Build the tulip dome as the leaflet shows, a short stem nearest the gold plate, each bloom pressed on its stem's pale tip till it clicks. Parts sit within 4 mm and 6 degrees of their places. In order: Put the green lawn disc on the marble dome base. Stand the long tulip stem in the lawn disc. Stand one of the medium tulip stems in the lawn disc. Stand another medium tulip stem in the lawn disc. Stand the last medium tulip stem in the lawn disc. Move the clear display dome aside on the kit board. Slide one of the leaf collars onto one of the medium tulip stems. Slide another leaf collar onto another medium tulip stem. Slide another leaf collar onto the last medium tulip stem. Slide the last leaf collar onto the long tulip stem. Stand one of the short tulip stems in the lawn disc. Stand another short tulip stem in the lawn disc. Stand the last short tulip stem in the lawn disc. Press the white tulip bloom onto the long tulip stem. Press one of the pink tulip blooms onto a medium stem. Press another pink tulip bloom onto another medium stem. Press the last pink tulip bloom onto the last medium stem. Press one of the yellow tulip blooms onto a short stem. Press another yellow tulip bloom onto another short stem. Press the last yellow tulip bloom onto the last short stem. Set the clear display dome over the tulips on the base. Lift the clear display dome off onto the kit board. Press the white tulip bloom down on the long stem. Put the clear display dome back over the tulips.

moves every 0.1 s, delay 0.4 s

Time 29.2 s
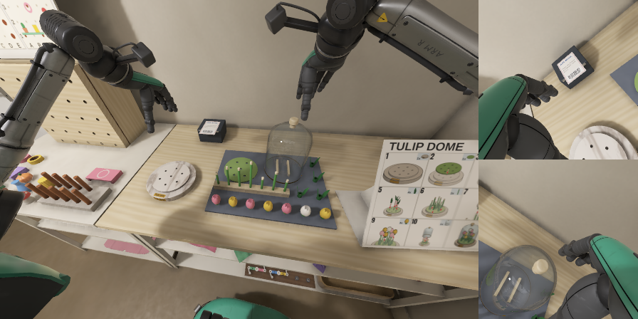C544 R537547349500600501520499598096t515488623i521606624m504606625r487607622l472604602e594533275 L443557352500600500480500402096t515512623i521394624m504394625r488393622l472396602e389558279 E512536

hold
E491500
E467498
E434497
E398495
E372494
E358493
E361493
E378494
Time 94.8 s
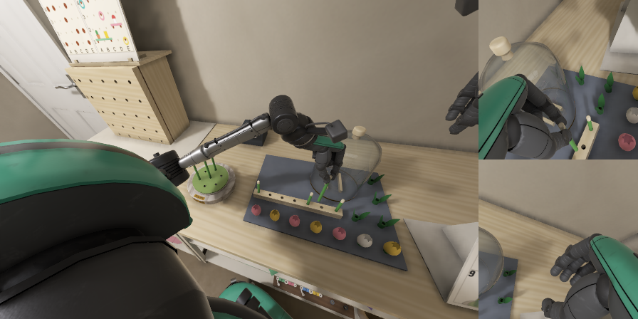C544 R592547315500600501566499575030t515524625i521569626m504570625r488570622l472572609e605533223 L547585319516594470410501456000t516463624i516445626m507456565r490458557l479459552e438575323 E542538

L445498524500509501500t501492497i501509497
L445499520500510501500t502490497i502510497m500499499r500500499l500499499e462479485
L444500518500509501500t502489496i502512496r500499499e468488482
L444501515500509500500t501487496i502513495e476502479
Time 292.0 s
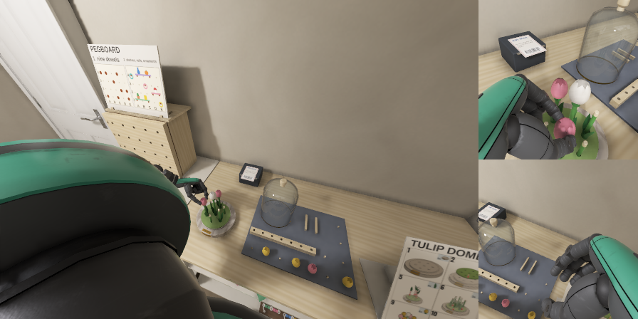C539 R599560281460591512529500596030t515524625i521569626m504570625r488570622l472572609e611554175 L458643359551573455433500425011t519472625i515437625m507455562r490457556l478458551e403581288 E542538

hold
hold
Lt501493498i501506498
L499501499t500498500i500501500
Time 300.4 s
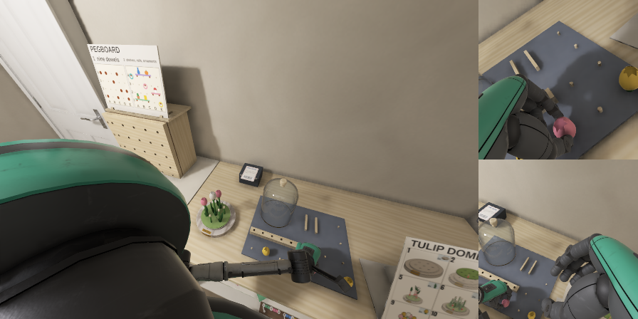C539 R599560281460591512529500596030t515524625i521569626m504570625r488570622l472572609e612554175 L566668304521597487447500415009t515470625i515435625m507456567r490460559l479459554e457610282 E542538

L476473525500510500500
L470471532500513500500
L466469535500515500500
L466468536499515500500e463470544
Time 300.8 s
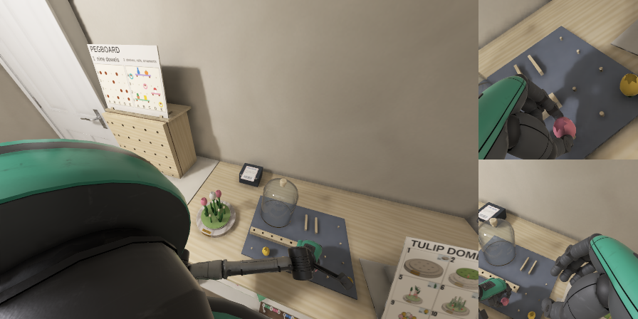C539 R599560281460591512529500596030t515524625i521569626m504570625r488570622l472572609e611554175 L564662305521597486445500417010t515470625i515435625m507456564r490459557l478458552e453609285 E542538

L466468535499515500500e464464543
L466469535499515500500
L465470534500515500500
L463471534500515500500
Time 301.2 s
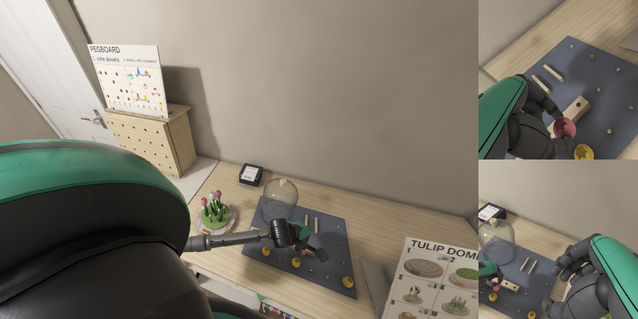C539 R599560281460591512529500596030t515524625i521569626m504570625r488570622l472572609e612554175 L552650317518597483431501428010t515470625i515435625m507455563r490458556l478458551e439601299 E542538

L460473532499516500500
L457476530499516500500
L453482526499516500500
L450488521499516500500
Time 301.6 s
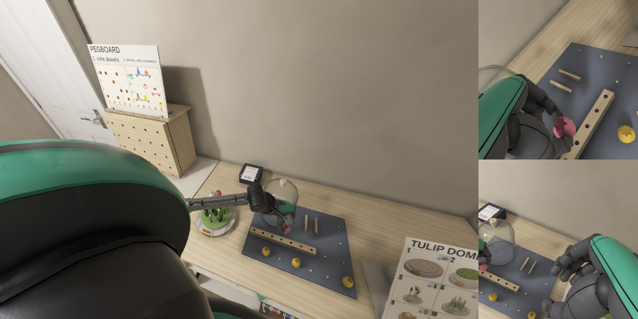C539 R599560281460591512529500596030t515524625i521569626m504570625r488570622l472572609e611554175 L538638330514597480417500444010t515470625i515435625m507455563r490458556l478458551e425584313 E542538

L447494516499515501500
L445498513500515501500
L445500511500515500500
L446500511500516500500
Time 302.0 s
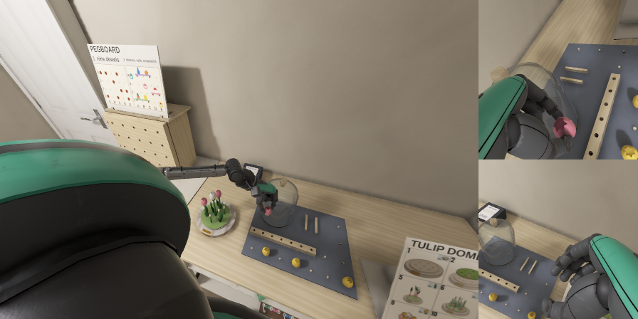C539 R599560281460591512529500596030t515524625i521569626m504570625r488570622l472572609e611554175 L520630341509597477407500463010t515470625i515435625m507455563r490458556l478458551e413562319 E542538

L446499512500515501500
L448498512499514500500
L458498509499511500500
L470499505499509500500
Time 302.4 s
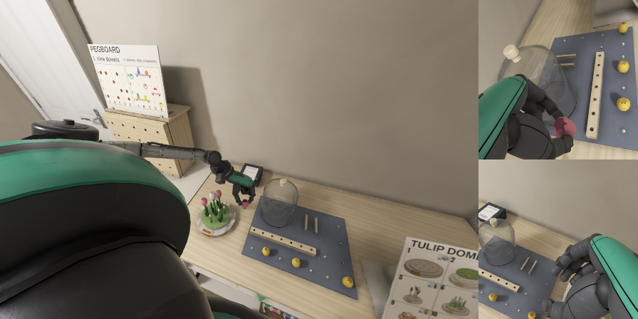C539 R599560281460591512529500596030t515524625i521569626m504570625r488570622l472572609e612554175 L498629346504597475401500483010t515470625i515435625m507455563r490458556l478458551e410538321 E542538

L484500501
hold
Lt500488496r500499500
hold
